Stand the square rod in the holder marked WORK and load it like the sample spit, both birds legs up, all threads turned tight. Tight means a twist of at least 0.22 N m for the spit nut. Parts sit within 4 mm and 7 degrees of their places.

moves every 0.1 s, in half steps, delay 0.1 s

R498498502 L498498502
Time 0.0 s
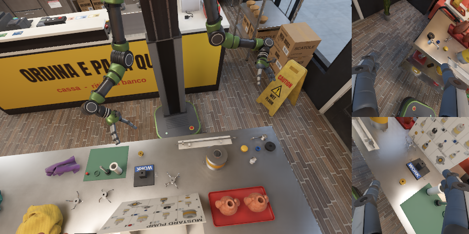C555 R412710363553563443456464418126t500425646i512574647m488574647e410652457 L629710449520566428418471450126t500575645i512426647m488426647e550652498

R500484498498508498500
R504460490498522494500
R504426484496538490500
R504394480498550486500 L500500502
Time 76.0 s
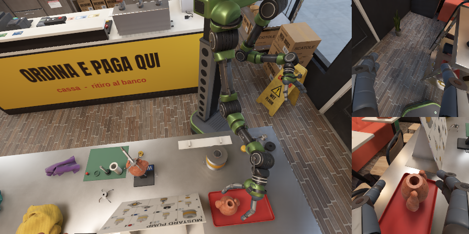C555 R547721273428555458450500586108t500437646i512562647m488562646e561705396 L677729433534561429410499456126t500575645i512426646m488426646e617721540

hold
R492528506500500500500m500499500
R486560510t500503501i500497501m500496501
R484582512502500500500t500502500i500498500m500499500
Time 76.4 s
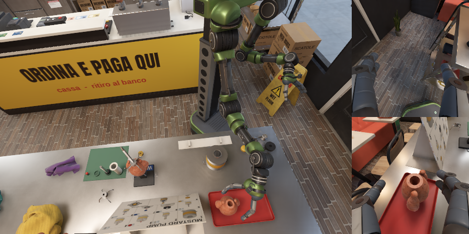C555 R547724274429556458449500586107t500437646i512562647m488561646e560706397 L677729433534561429410499456126t500575645i512426646m488426646e617721540

R488582508t500503500i500497500m500497500
R492574506t500506501i500495501m500495501
R496566504t500499500i500501500m500501500
R498542504
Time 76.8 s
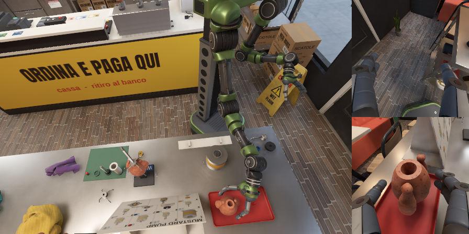C555 R544739275428556458449500586098t500442647i512557647m488557647e560707398 L677729433534561429410499456126t500575645i512426646m488426646e617721540

R500520504t500497499
hold
Rt500502500i500497500m500497500
Rt500504500i500496500m500496500
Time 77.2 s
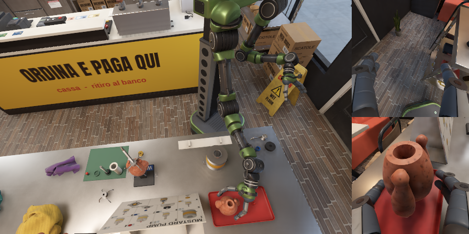C555 R544742275429556458449500586098t500442646i512557647m488557647e559707399 L677729433534561429410499456126t500575645i512426646m488426646e617721540

Ri500496500m500496500
Rt500504500i500496500m500496500
Rt500504500i500496500m500496500
Rt500504500i500496500m500495500
Rt500504500i500496500m500495500
Rt500504500i500496500m500495500
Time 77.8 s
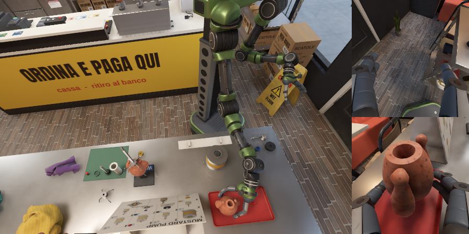C555 R544742275429556458449500586087t500447646i512551647m488551647e559707399 L677729433534561429410499456126t500575645i512426646m488426646e617721540

Rt500504500i500496500m500495500
Rt500504500i500495500m500495500
Rt500504500i500495500m500495500
Rt500504500i500495500m500495498
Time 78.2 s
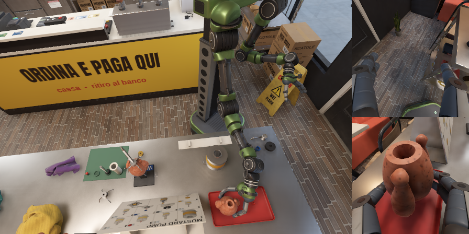C555 R544742275429556458449500586078t500451646i512547647m488545647e559707399 L677729433534561429410499456126t500575645i512426646m488426646e617721540

Rt500499500i500500499m500495496
Rt500499500m500497497
Rt500504500i500497500m500498501
Rt500510500i500494501m500496503
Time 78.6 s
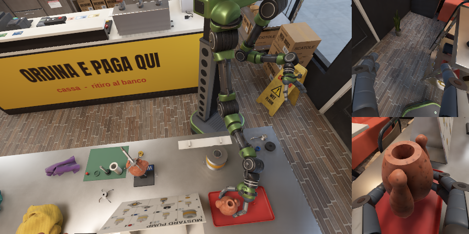C555 R544742275429556458449500586077t500451646i512547646m488543644e559707399 L677729433534561429410499456126t500575645i512426646m488426646e617721540

R500494502t500512499i500492500m500493502
R500476502i500492500m500492500
R500456502t500510499i500491499m500491498
R500436502
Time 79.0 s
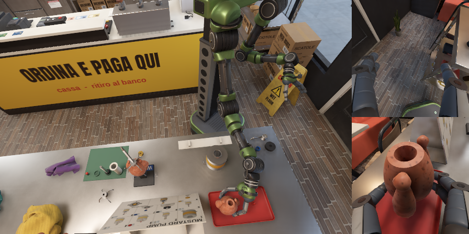C555 R544740275429556458449499586073t500454645i512546647m488543646e559707399 L677729433534561429410499456126t500575645i512426646m488426646e617721540

R502426502
R502430504i500492500
R502440502
R500460502
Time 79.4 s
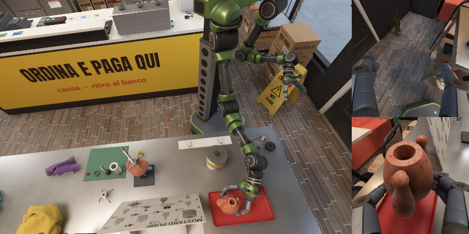C555 R545729275429556458449500586073t500454645i512545646m488542645e560707398 L677729433534561429410499456126t500575645i512426646m488426646e617721540

hold
hold
R500494504
hold
R498490508
